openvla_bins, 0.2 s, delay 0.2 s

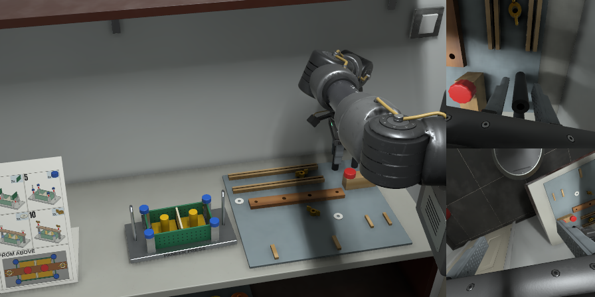R 609 -145 1237, 1 81 59, -100 0 2, 110. L 327 19 1682, 1 81 59, -1 -59 81, 36. Base. Camera 1066, -1 -81 -59

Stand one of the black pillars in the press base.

128 128 128 128 128 128 255 128 128 128 128 128 128 1 128 128 128
